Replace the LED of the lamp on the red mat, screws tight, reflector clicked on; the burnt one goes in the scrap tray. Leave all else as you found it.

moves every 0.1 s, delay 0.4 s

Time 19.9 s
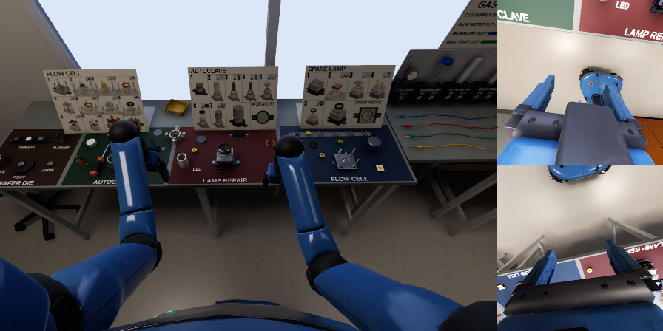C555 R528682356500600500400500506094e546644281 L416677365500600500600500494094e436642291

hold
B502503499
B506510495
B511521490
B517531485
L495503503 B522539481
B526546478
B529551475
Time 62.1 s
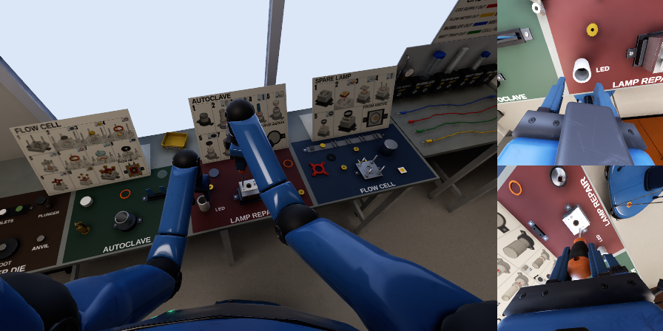C555 R495666373500600500469500405032e528626302 L454700358500600500599500488056e449647279

R500499500500558500500
R500499500500559500500
R501499499500559500500
R501499499500558501500
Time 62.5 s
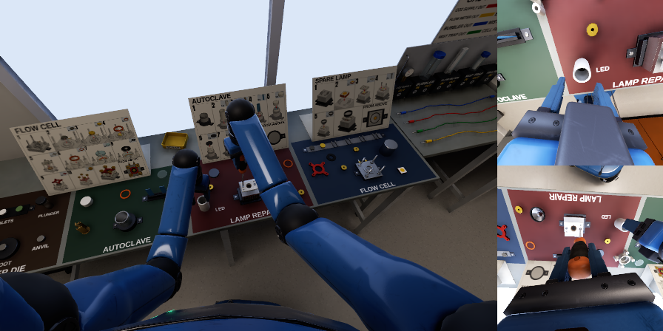C555 R495666373500600500406500465032e528626303 L454700358500600500599500488056e449647279

R500500499500558500500
R500500499500555500500
R500499499500534500500
R500499500500512500500
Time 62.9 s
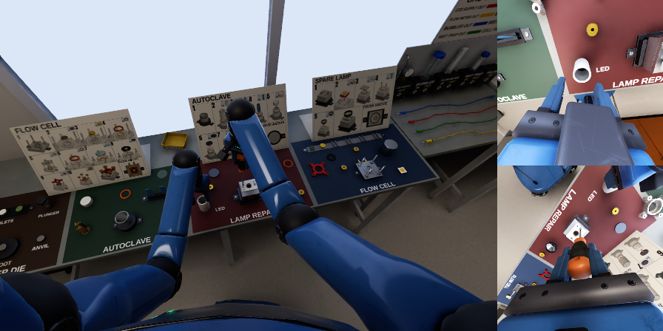C555 R495666373500600500414500552032e528626303 L454700358500600500599500488056e449647279

hold
hold
R500500499501520500500
R500500499501537500500
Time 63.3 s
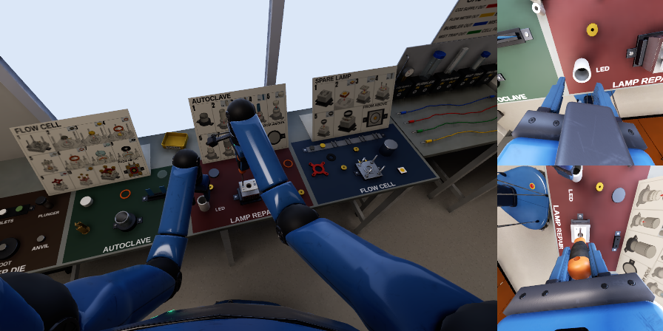C555 R495666373500600500462500592032e528626302 L454700358500600500599500488056e449647279

R500504499500526500500
R500508499500505500500
R501506500500477500500
R501502500500453500500
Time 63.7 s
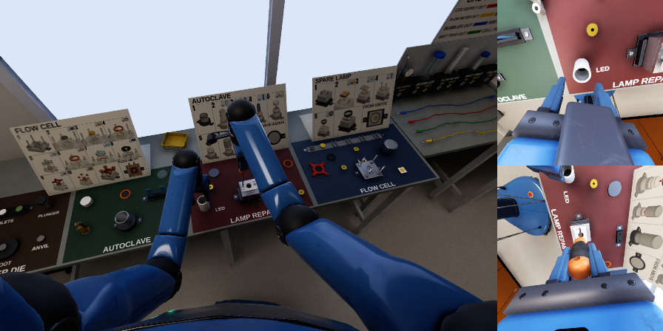C555 R495666373500600501482499598032e528626302 L454700358500600500599500488056e449647279

R500502501500442500500
R500502501500440499500
R500502501500440499500
R500502500500440500500
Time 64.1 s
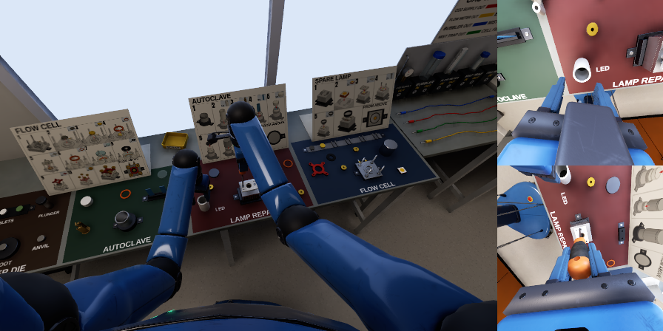C555 R495668373500600501472499596032e528627302 L454700359500600501599500488056e449647279

R500502500500441500500
R500502500500441500500
R500502500500440500500
R500502500500440500500
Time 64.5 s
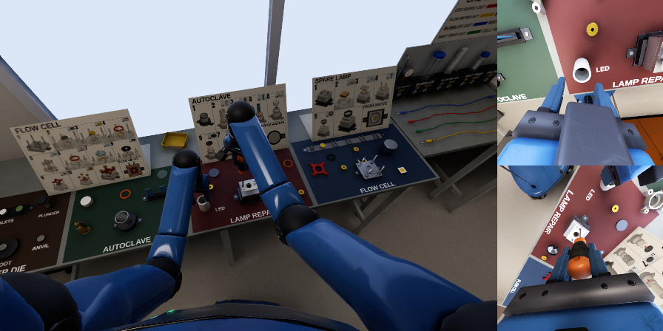C555 R495668373500600500408500538032e528626302 L454700358500600500599500488056e449647279

R500502500500440500500
R500502500500440500500
R500502499501440500500
R500502499501440500500
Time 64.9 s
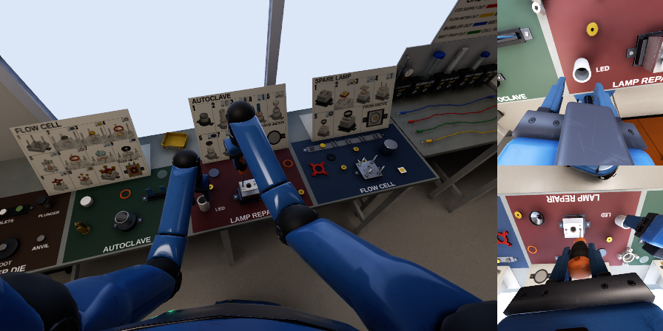C555 R495668373500600500412500452032e528626303 L454700358500600500599500488056e449647279

R500502500500440500500
R500502500500440500500
R500502499500440500500
R500502499500440500500
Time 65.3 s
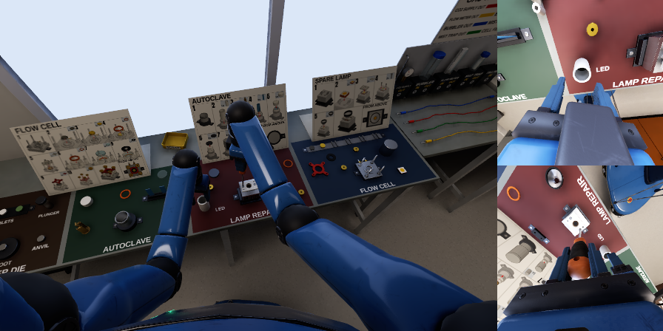C555 R495668373500600500483500401032e528627302 L454700358500600500599500488056e449647279

R500502499500441500500
R500502499500441500500
R501502499500440500500
R501501499500445500500
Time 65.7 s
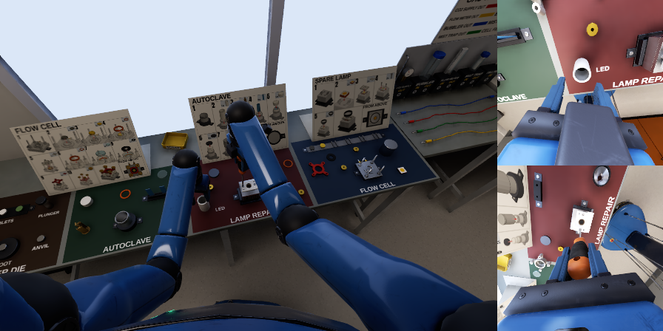C555 R495668373500600500567500426032e528627302 L454700358500600500599500488056e449647279

R501497500500470500500
R500493500500500500500
R500493500500527500500
R499497499500545500500
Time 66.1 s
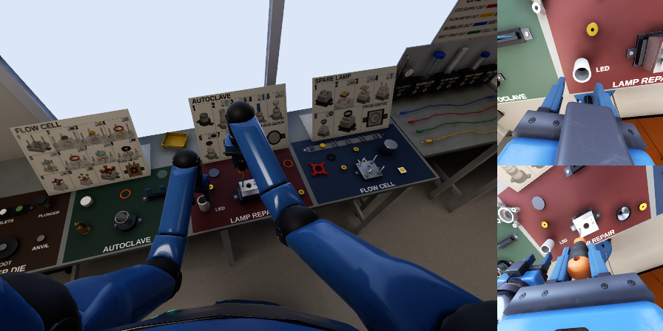C555 R495668373500600500600500505032e528627302 L454700358500600500599500488056e449647279

R499499499500553500500
R500500500500554500500
R500500500500554500500
R500500501500554500500
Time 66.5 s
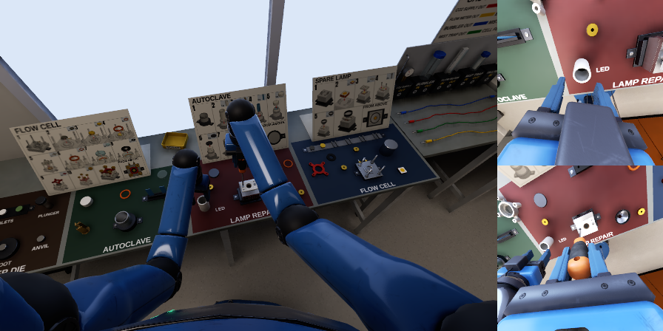C555 R495666373500600500600500492032e528627302 L454700358500600500599500488056e449647278

R500499501500554500500
R500499500500555500500
R500499500500555500500
R500499500500554500500
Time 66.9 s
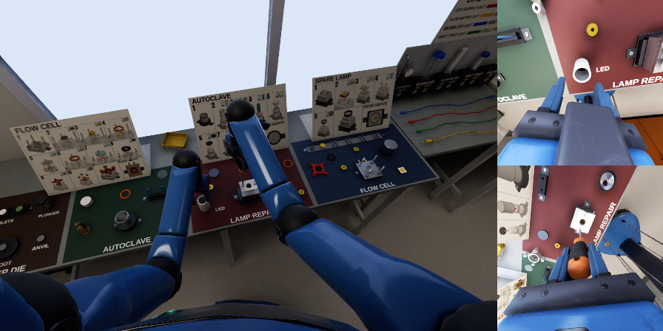C555 R495666373500600500562500421032e528626302 L454700358500600500599500488056e449647279

R500499500500554500500
R501500500500554501500
R501500500500554501500
R500499500500551500500
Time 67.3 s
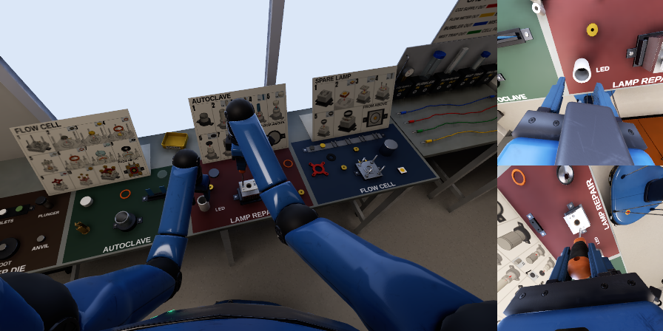C555 R495666373500600500483500401032e528626303 L454700358500600500599500488056e449647279

R500499500500532500500
R500499499500511500500
hold
hold
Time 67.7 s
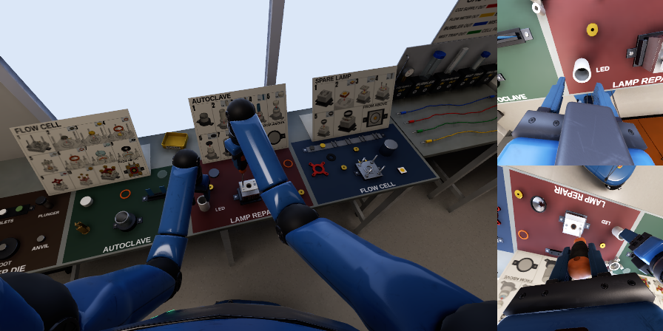C555 R495666373500600500416500445032e528626303 L454700358500600500599500488056e449647279

R500500500500520500500
R501502500500537500500
R501505500500527500500
R500508500500505500500
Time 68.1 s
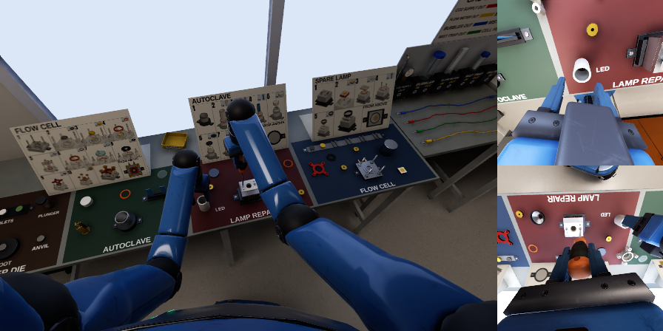C555 R495666373500600500408500462032e528626303 L454700358500600500599500488056e449647279

R499505500500476500500
R499504499500453500500
R500503499500443500500
R500503500500440500500
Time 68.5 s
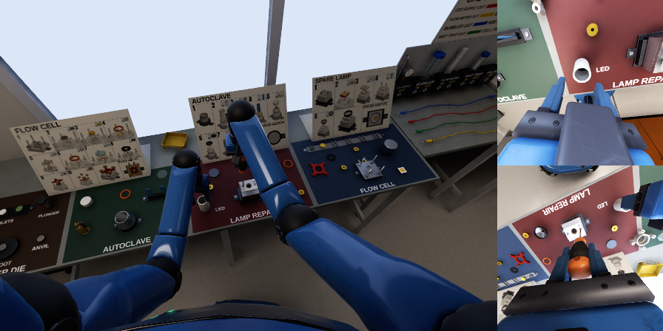C555 R495667373500600500400500496032e528626302 L454700358500600500599500488056e449647279

R500503500499440500500
R500503499500440500500
R500503499500440500500
R500503499500440500500
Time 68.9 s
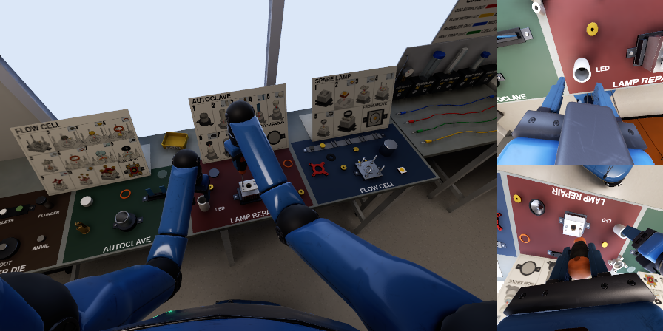C555 R495668374500600501425500434032e528626303 L454700359500600500599500488056e449647279

R500503499500441500500
R500503499500440500500
R501503499500440500500
R501503499500440500500
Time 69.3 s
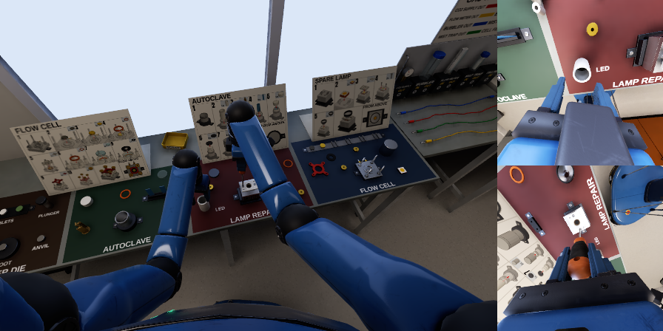C555 R495668374500600500505500400032e528626303 L454700359500600500599500488056e449647279

R501503499500440500500
R501503499500443500500
R501503499500453500500
R501503500500466500500
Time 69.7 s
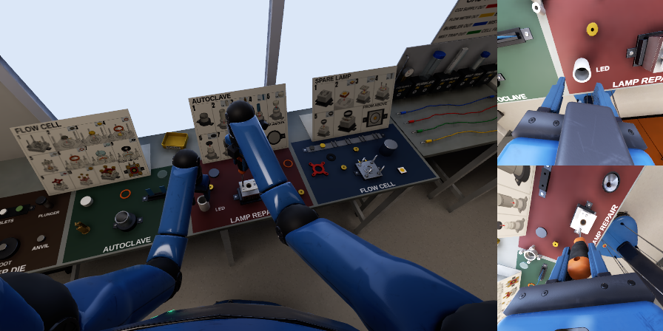C555 R495668373500600500582500442032e528626303 L454700359500600500599500488056e449647279

R501503500500481500500
hold
hold
R500498500
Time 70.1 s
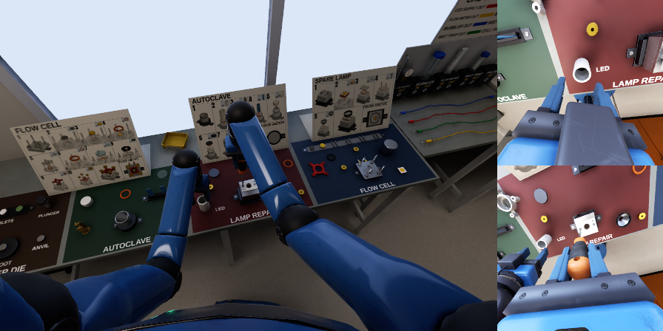C555 R495668373500600500599500515032e528627302 L454700359500600500599500488056e449647279

R500494500500504500500
R500493500500523500500
R500496500500544500500
R501499500500554500500
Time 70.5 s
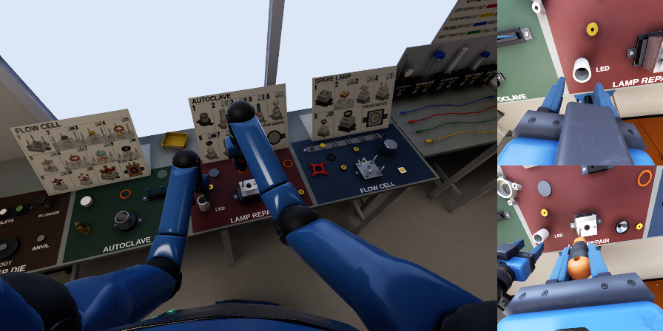C555 R495668373500600500597500525032e528627302 L454700359500600500599500488056e449647279

R502500500500556499500
R503500500500556499500
R503499501500556500500
R503499501500556500500
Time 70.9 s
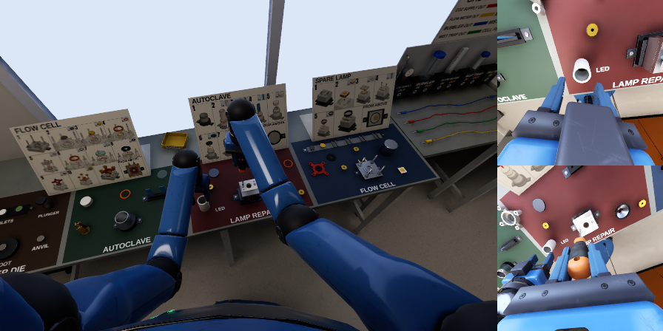C555 R495666373500600500598500480032e528626302 L454700358500600500599500488056e449647279

R504500501500556500500
R505500502500556500500
R505499501500556500500
R505499501500556500500
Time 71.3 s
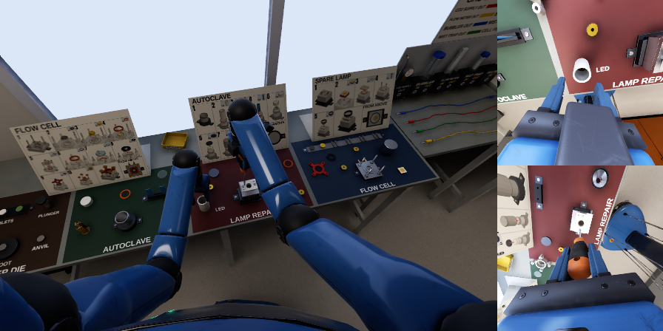C555 R496666373500600500548500413032e528626302 L454700358500600500599500488056e449647279

R506500501500556500500
R506500502500556500500
R506499502500556500500
R506499501500556500500
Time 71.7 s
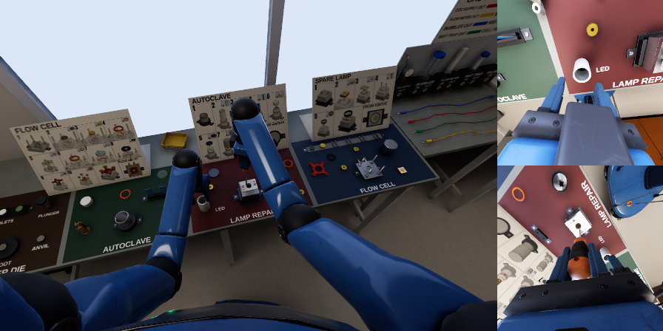C555 R498666374500600500466500406032e529627303 L454700358500600500599500488056e449647279

R506500501500556500500
R506500501500556500500
R506499501500556500500
R506499500500556500500
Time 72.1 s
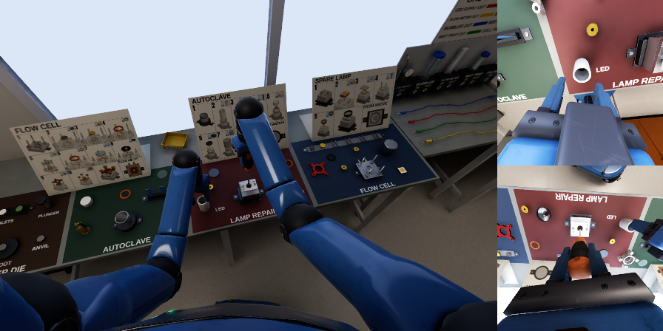C555 R501666375500600500407500465032e530627303 L454700358500600500599500488056e449647279

R505499500500556500500
R505500500500556500500
R505500500501556500500
R504499500501556500500
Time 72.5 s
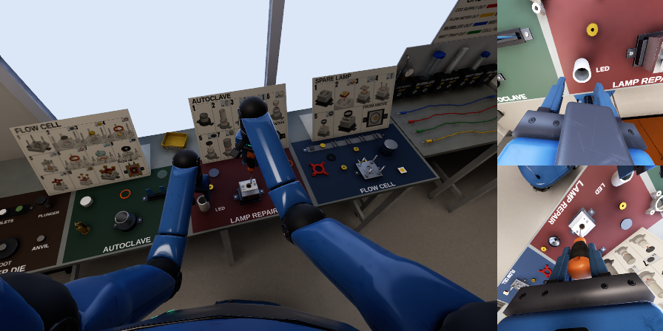C555 R504666375500600500412500548032e532627303 L454700358500600500599500488056e449647279

R503499500500556500500
R503500500500556500500
R502500500500556500500
R501499500500556500500
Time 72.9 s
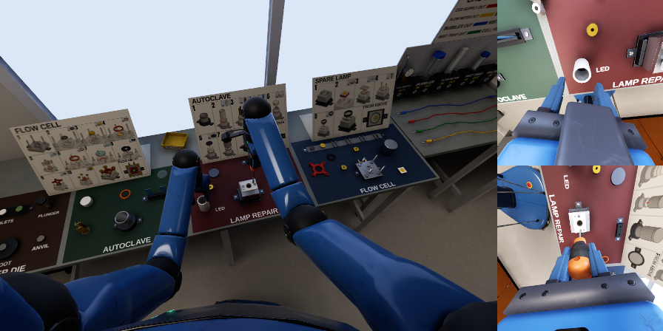C555 R506666375500600501478500598032e533628303 L454700358500600500599500488056e449647279

R500499500500552500500
R500499499500532500500
R500500499500511500500
hold
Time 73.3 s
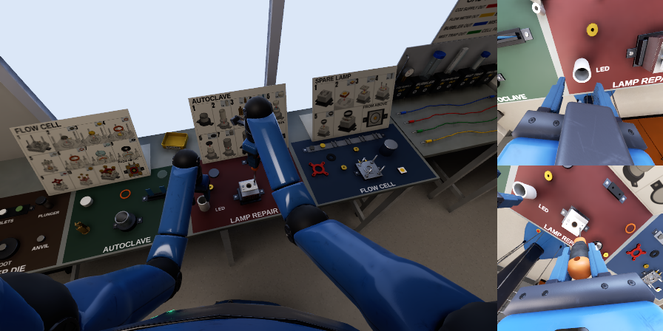C555 R507666375500600500560500580032e533628303 L454700358500600500599500488056e449647279

hold
R500500499
R500502499
R499506499
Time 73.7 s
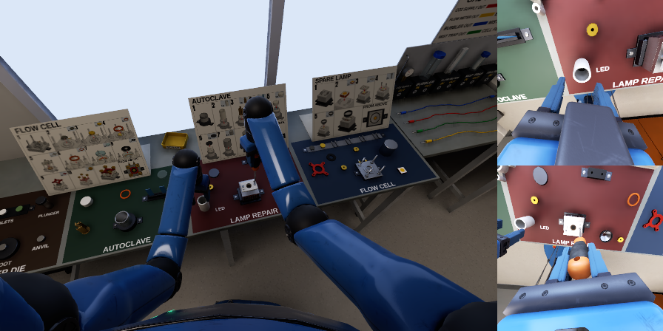C555 R507666375500600500586500551032e533628303 L454700358500600500599500488056e449647279

R500508499500496500500
R501505500500476500500
R501503500500454500500
R501503501500443500500
R501503501500441500500
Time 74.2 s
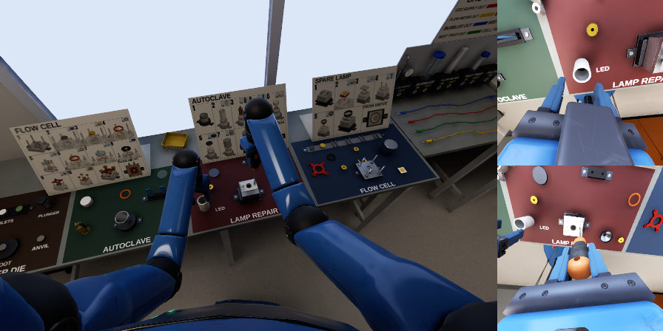C555 R507668375500600500586500551032e533628302 L454700358500600500599500488056e449647279

R501503501500440500500
R501503501500440500500
R500503502500441500500
R500502502500441500500
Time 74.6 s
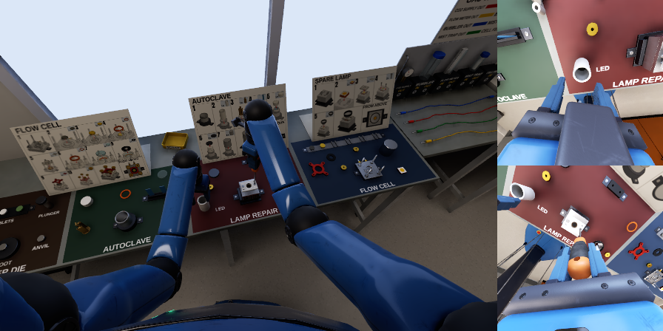C555 R507668376500600500544500590032e533628303 L454700359500600501599500488056e449647279

R500502501500441500500
R499502501500441500500
R499502501500441500500
R499502501500441500500
